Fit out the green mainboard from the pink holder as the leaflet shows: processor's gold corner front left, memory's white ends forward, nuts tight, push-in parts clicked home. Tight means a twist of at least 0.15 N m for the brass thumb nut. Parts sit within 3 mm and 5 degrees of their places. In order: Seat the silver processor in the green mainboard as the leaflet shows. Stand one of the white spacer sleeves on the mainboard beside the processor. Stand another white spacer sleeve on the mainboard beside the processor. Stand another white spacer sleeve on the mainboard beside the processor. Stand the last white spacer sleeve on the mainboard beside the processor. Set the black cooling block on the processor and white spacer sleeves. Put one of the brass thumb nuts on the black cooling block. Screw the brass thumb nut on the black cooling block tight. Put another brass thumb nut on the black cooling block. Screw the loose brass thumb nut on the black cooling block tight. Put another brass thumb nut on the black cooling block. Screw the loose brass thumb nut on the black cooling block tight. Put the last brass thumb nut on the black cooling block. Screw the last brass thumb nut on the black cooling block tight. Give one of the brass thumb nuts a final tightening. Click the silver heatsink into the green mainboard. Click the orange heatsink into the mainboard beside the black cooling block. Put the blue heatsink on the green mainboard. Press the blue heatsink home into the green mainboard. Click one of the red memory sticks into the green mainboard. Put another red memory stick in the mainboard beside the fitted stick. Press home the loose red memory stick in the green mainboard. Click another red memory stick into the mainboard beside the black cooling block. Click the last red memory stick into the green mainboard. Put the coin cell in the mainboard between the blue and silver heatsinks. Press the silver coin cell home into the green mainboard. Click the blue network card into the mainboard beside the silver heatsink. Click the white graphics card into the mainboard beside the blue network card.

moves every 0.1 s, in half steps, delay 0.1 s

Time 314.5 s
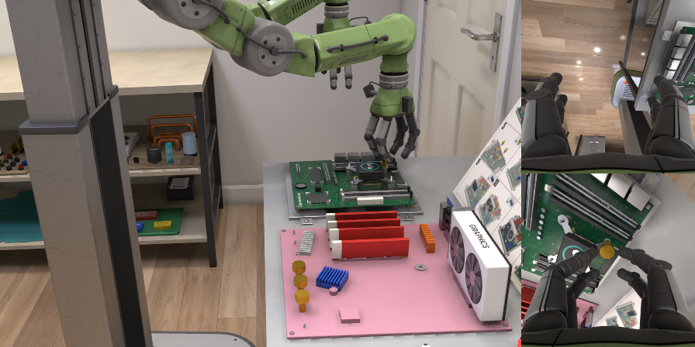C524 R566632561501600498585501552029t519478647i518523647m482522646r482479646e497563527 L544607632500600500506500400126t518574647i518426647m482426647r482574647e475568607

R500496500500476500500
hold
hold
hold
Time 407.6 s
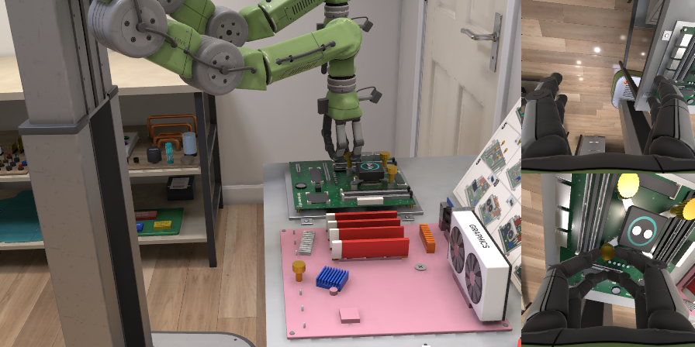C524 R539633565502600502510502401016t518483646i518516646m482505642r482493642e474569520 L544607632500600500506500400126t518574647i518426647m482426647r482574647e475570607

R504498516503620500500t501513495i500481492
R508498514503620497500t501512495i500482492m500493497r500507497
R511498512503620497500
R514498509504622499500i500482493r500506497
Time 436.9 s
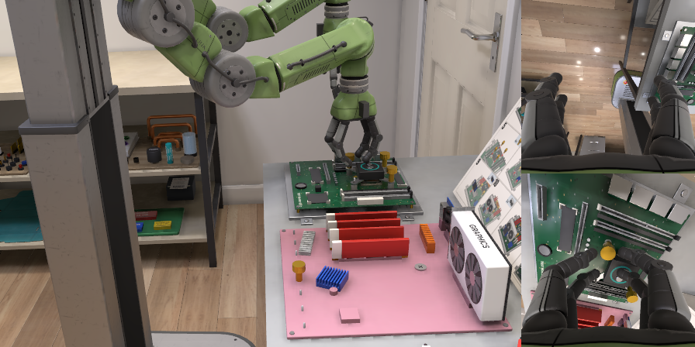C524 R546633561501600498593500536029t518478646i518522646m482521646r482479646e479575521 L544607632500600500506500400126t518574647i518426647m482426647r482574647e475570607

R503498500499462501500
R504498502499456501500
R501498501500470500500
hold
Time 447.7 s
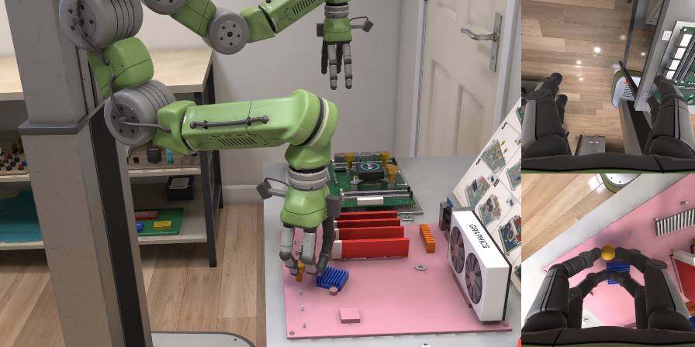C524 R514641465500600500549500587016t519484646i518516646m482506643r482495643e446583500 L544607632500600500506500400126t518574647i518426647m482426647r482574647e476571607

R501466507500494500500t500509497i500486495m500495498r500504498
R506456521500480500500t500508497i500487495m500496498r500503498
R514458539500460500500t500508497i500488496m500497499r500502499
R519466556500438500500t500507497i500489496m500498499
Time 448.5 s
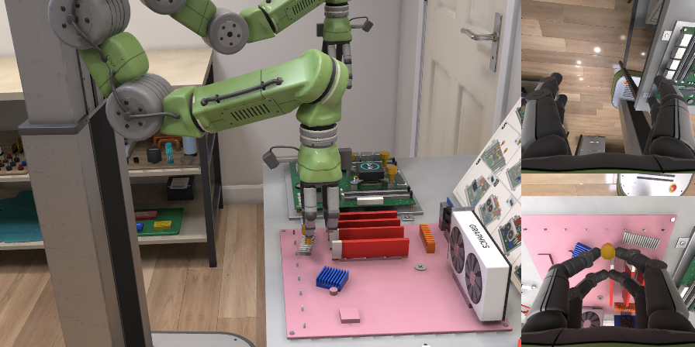C524 R521629483500600498482502598017t519484647i518517647m482507644r482493644e447580500 L544607632500600500506500400126t518574647i518426647m482426647r482574647e476571607

R512494557500420500500t500505498i500493497m500501500r500499500
R510496556500420500500t500504499i500494498m500502501r500498501
R508496553500420500500t500503499i500495499m500503501r500497501
R506496551500420500500
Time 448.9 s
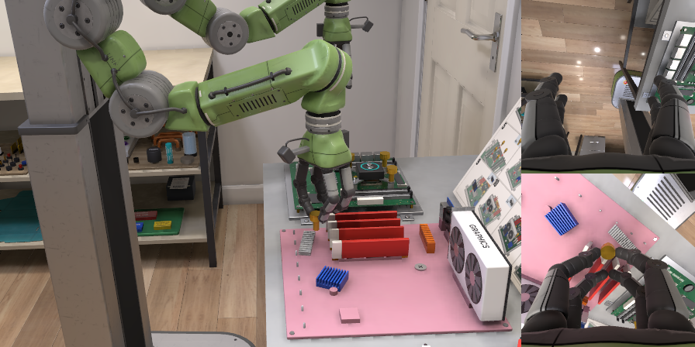C524 R524628493501600498437503577018t519483647i518517647m482508645r482492644e447579500 L544607632500600500506500400126t518574647i518426647m482426647r482574647e476571607

R504496548500422500500
R504496545500422500500i500495498
R504494543500420500500m500501500r500499500
R502494541500420500500
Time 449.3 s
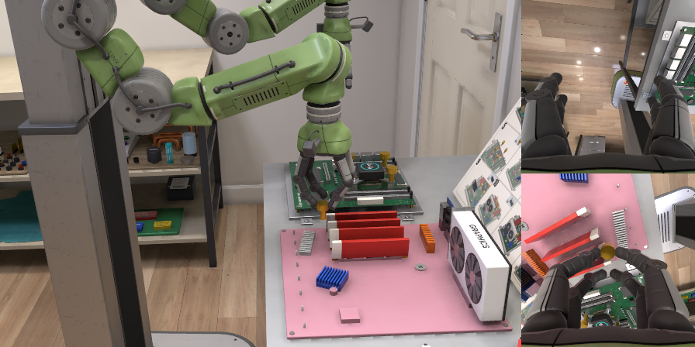C524 R525628503502600498405503531018t519483647i518517647m482510645r482490645e448578500 L544607632500600500506500400126t518574647i518426647m482426647r482574647e476571607

R501496540500422500500
R501496537500420500500t500505498i500493498m500498499r500502500
R503496536500420500500t500506498i500492497m500497499r500503499
R504496534500420500500i500491497m500496499r500504499
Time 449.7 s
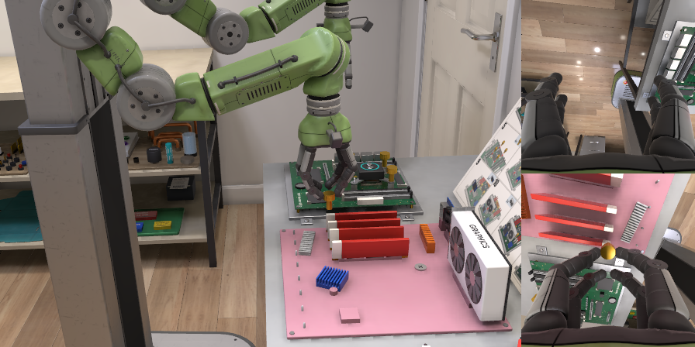C524 R526627511503600498403502474018t519483647i518517647m482510645r482490645e449577501 L544607632500600500506500400126t518574647i518426647m482426647r482574647e476571607

R504494531499420499500t500506498i500490497
R504494531500420500500i500491498
R506494530499422501500t500505498i500492498m500501500r500499500
R507496529499422501500t500504499i500494498r500498501
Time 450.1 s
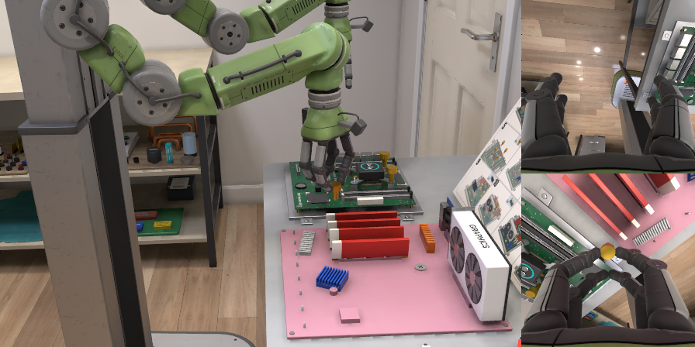C524 R527626518503600499433501426018t519484647i518517647m482507644r482492644e451575501 L544607632500600500506500400126t518574647i518426647m482426647r482574647e476571607

R510496529499420499500t500503499i500495498m500503501r500497501
R513494529500420500500
R514494530499420501500i500496499r500498501
R516494532499420501500
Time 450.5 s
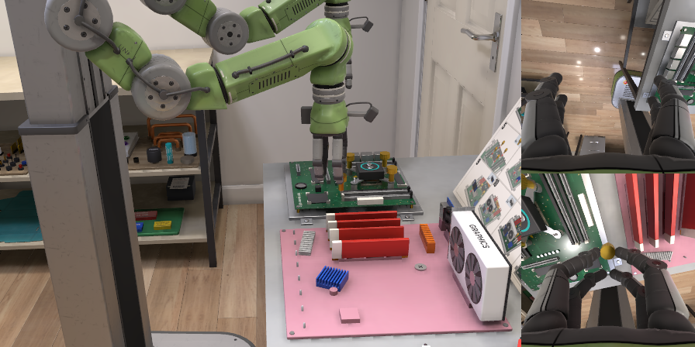C524 R530626524503600499484500401018t519483647i518517647m482510645r482490645e454573503 L544607632500600500506500400126t518574647i518426647m482426647r482574647e476571607

R518494532500422500500i500495498r500501500
R523492534500420500500i500494498r500501500
R524494538499420499500
R528494542499420499500i500495498
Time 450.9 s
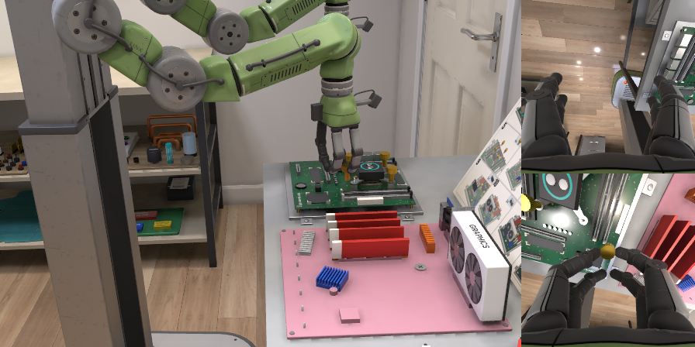C524 R534625532502600499540499409018t519483647i518517647m482510645r482490645e460570505 L544607632500600500506500400126t518574647i518426647m482426647r482574647e476571607

R528498542497426500500
R526506544499432501500r500499500
R521514535500450500500i500495499
R511520517501476499500
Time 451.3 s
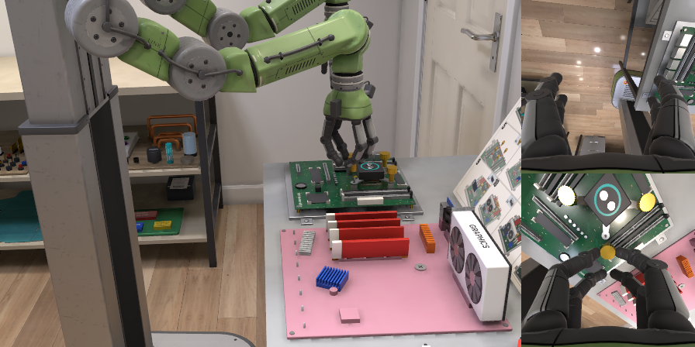C524 R540626541502600499580498441018t519483647i518517647m482510645r482490646e468568510 L544607632500600500506500400126t518574647i518426647m482426647r482574647e476571607

R501518501501494499500t500504499m500499500r500501500
Ri500494498
hold
Rt500503499i500495498m500501500r500499500
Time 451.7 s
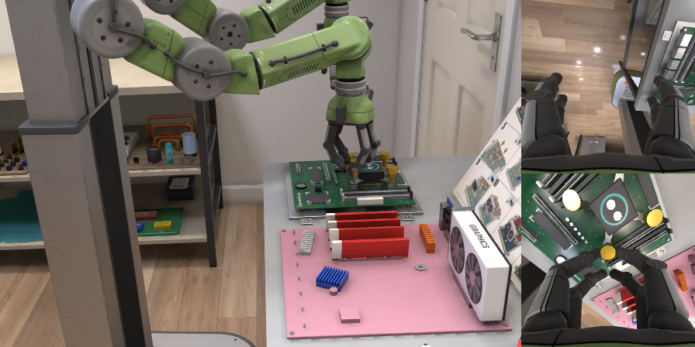C524 R542628542502600499584498445018t519483647i518517647m482509645r482490645e470568511 L544607632500600500506500400126t518574647i518426647m482426647r482574647e476571607

Ri500496499m500502501r500498500
Rt500502499i500497499m500503501r500497500
hold
hold
Rt500505498i500494498m500498499r500502499
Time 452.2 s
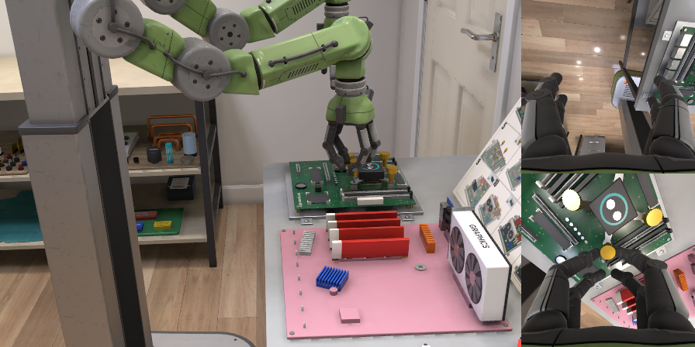C524 R542628542502600499584498445019t519483647i518517647m482512646r482488645e469568511 L544607632500600500506500400126t518574647i518426647m482426647r482574647e476571607

Rt500507498i500491497m500494498r500506499
Ri500489496m500493497r500507498
Rt500507498
R499504499t500505498i500491497m500499500r500501500
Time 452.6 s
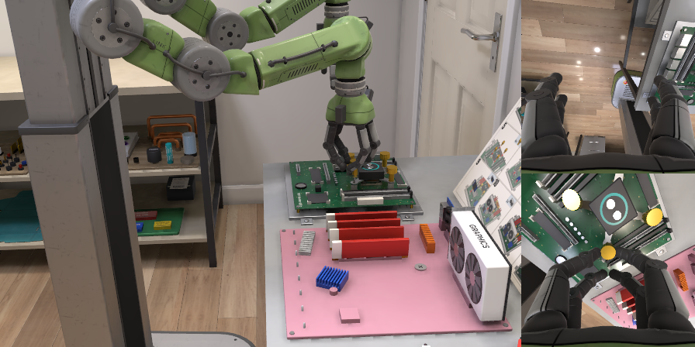C524 R541628542502600499584498445018t519484647i518517647m482507644r482492644e469568511 L544607632500600500506500400126t518574647i518426647m482426647r482574647e476571607

R497512497500500503500t500504498i500494498m500502501r500498500
R497516497501500504500t500503499i500495499m500503502r500497501
R499518499i500496499m500503501r500497501
R499514499
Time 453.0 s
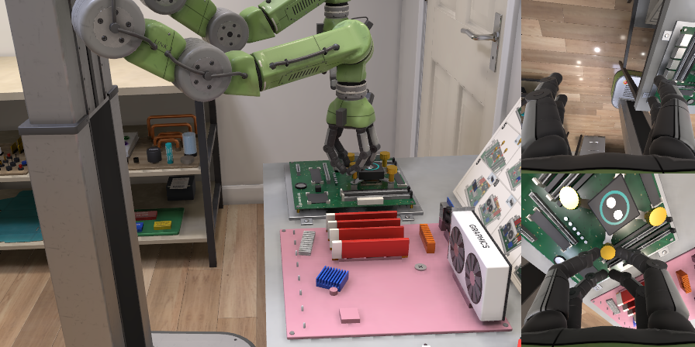C524 R541631542501600500584499445018t519483647i518517647m482508645r482491645e470568511 L544607632500600500506500400126t518574647i518426647m482426647r482574647e476571607

hold
Rt500503499m500501500r500499500
hold
hold
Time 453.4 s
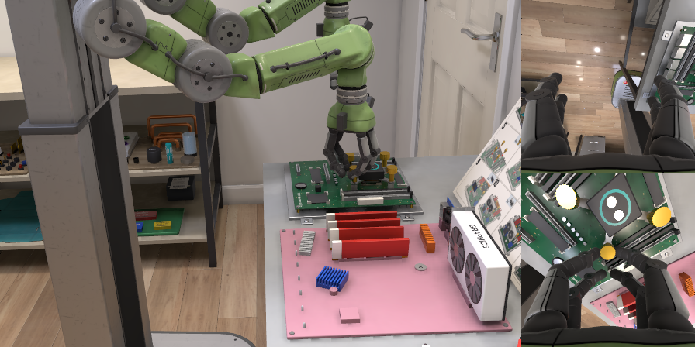C524 R541632542500600500584500445018t519483647i518517647m482510645r482489645e470569511 L544607632500600500506500400126t518574647i518426647m482426647r482574647e476571607

R496500501500524500500t500504498i500494498m500499499r500501499
R491500505501552499500t500505498i500493498m500498499r500502499
R490500509503584500500t500506498i500492497m500497499r500503499
R490500512503606500500t500508497i500488496m500494498r500506498
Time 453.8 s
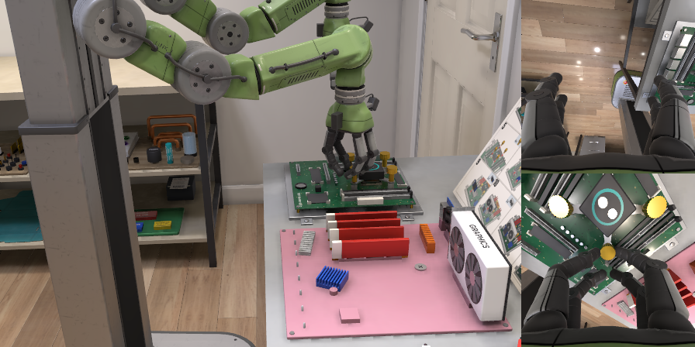C524 R541632543501600500568500427018t518483646i518517647m482509645r482490645e470570511 L544607632500600500506500400126t518574647i518426647m482426647r482574647e476571607

R492500515503618500500t500509497i500487496m500493498r500507498
R496500517503620497500i500488496m500495498r500505498
R499498517504620499500t500508497i500490496m500498499r500502499
R504498516504620499500t500507498i500491497m500499500r500501500
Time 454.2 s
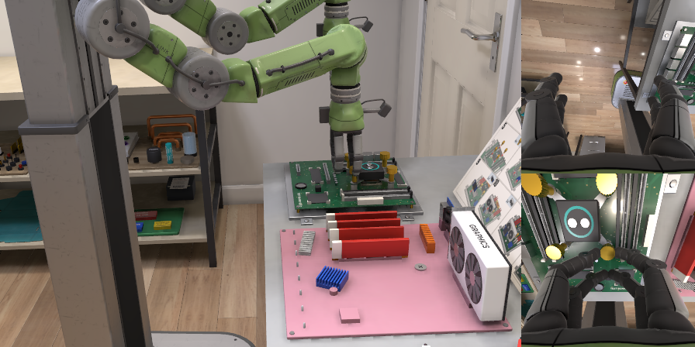C524 R539633546502600501492502400017t518483646i518516647m482506644r482493644e469572511 L544607632500600500506500400126t518574647i518426647m482426647r482574647e476571607

R508498514503620500500t500506498i500493497m500501500r500499500
R509498513503620500500t500505498i500494498
R514498509504620499500i500495499m500502501r500498501
R517498506504622499500t501505499
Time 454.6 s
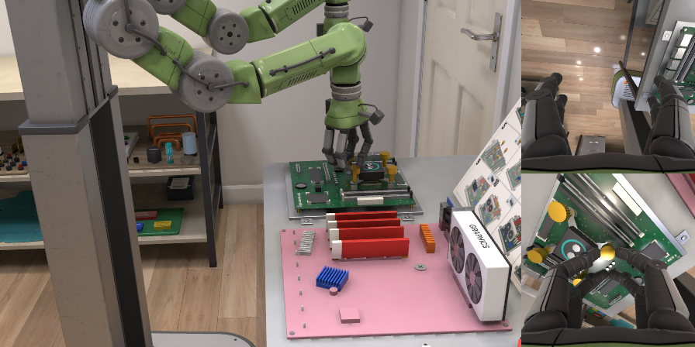C524 R541632549503600501419503441018t518483647i518517647m482507644r482492644e470574513 L544607632500600500506500400126t518574647i518426647m482426647r482574647e476571607

R515498502504622499500t501506498i500493498m500499500r500501500
R516498499503622500500m500499499r500501499
R516500494503620500500t500504499i499494498m500501500r500499500
R514498492503620500500t500503499i499495499m500503501r500497501
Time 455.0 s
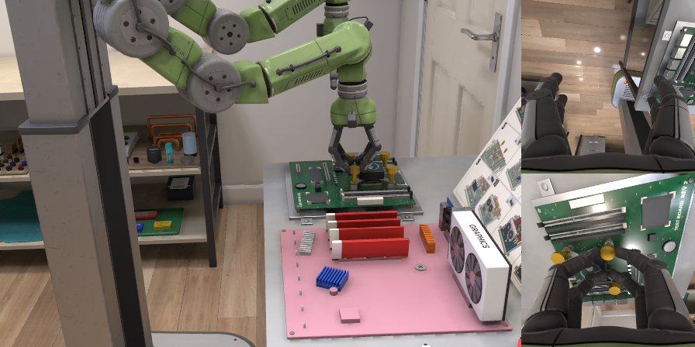C524 R545632550504600500403504523018t518483647i518517647m482508644r482492644e473575515 L544607632500600500506500400126t518574647i518426647m482426647r482574647e476571607

R513498488501620499500i499496499
R511498485501620499500i499496499
R505498482503620497500i499496499
R504498480504620499500i499495498
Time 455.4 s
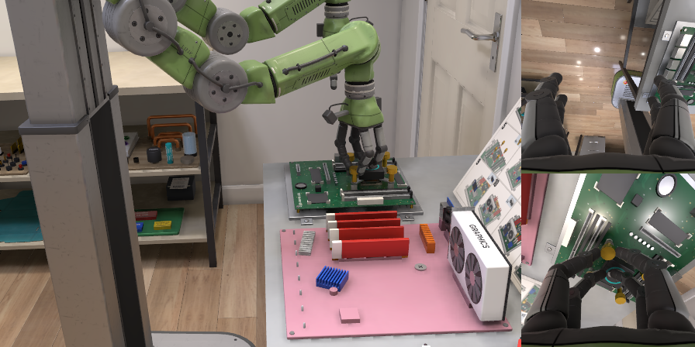C524 R548632548504600498455504589018t518483647i518517647m482510645r482489645e476575515 L544607632500600500506500400126t518574647i518426647m482426647r482574647e476571607

R501500480504620499500i499495498
R495500480503620500500i499495498
R491498481503620500500t500504499i499494499m500499500r500501500
R489498483503622500500i499493498m500498499r500502499
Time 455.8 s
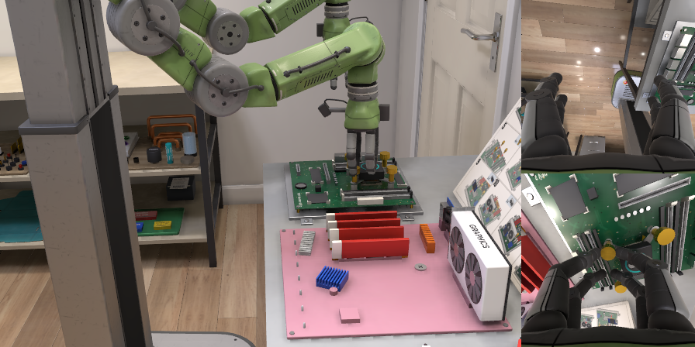C524 R548632544502600497547501588018t518483647i518518647m482510645r482489645e476577514 L544607632500600500506500400126t518574647i518426647m482426647r482574647e476571607

R486500485503620500500t500505498i499492497
R484498488501620499500t501504499i499494498m500499500r500501500
R482498492501620499500t501503499i499495499m500501501r500499501
R482500495503612497500i499495499
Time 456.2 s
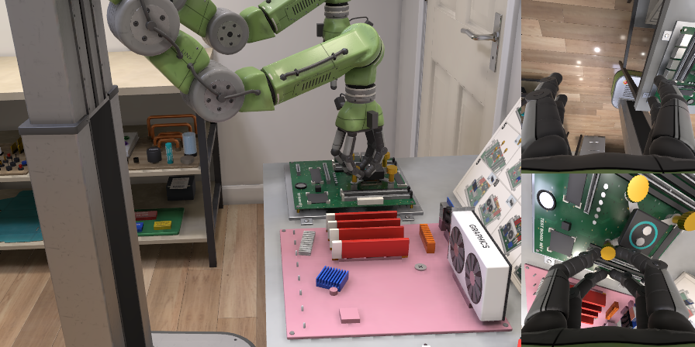C524 R545632541500600498595500532018t518483647i518517647m482509645r482491645e475578513 L544607632500600500506500400126t518574647i518426647m482426647r482574647e476571607

R487500498503572500500i499495498m500502500r500498500
R493498498501530499500i499496498m500502500r500498500
R499498499500506500500t500502499i499496498
Ri499496499
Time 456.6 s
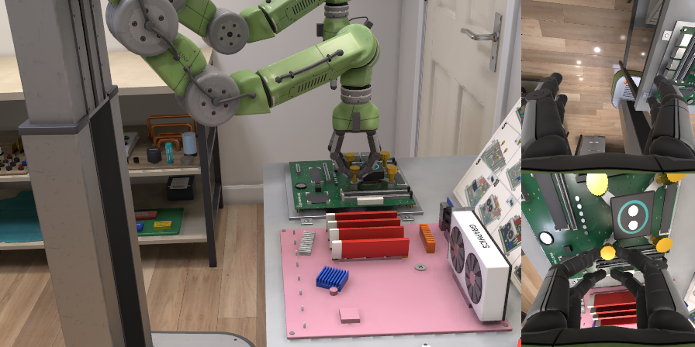C524 R543632541501600499599499489019t519483647i518518647m482511645r482489645e473580512 L544607632500600500506500400126t518574647i518426647m482426647r482574647e476571607

Rt500504498i499493498m500498499r500502499
Ri499494498m500497499r500503499
Rt500502500i500498500m500499500r500501500
Rt500499501i500501500m500502501r500498501
Rt500498500i500502500m500504501r500496501
Ri500503499m500504500r500496500
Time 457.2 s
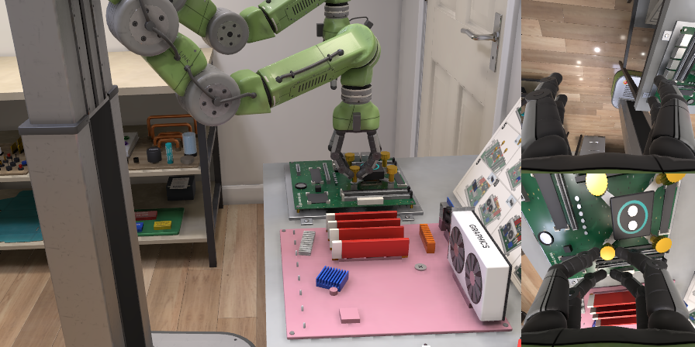C524 R544632541500600499599500489020t519482647i518518647m482511645r482489645e473580512 L544607632500600500506500400126t518574647i518426647m482426647r482574647e476571607

Rt500497500i500503500m500504500r500496500
Rt500495500i500505500m500507500r500493500
Rt500497500i500503500m500508501r500493501
Rr500494501
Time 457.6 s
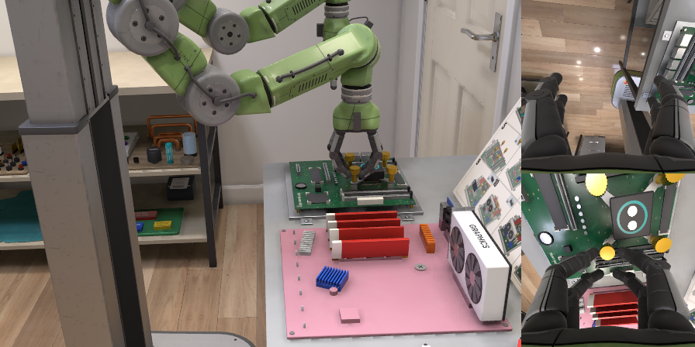C524 R544632541500600499599500489027t519478647i518521647m482515646r482484645e473580512 L544607632500600500506500400126t518574647i518426647m482426647r482574647e476571607

Rm500504501r500496501
R499500499500496500500
R501500499500476500500
R504498499500450500500
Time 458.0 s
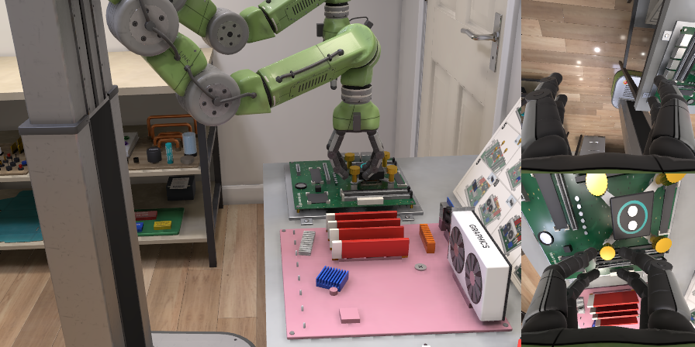C524 R544632541500600499600500490030t519477647i518523647m482522647r482478646e473580512 L544607632500600500506500400126t518574647i518426647m482426647r482574647e476571607

R510496502497420500500
R513494505497396500500
R514494509497384500500
R511496509499382501500
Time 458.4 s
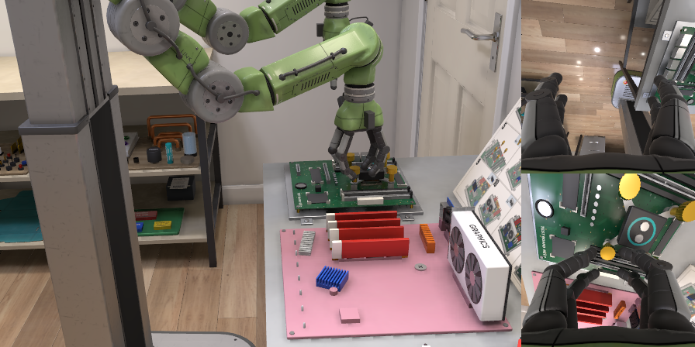C524 R546632542501600498591500541030t519477647i518523647m482522647r482478647e475578513 L544607632500600500506500400126t518574647i518426647m482426647r482574647e476571607

R509498513497382500500
R505498514497380500500
R501498516497380500500
R498498515497382500500
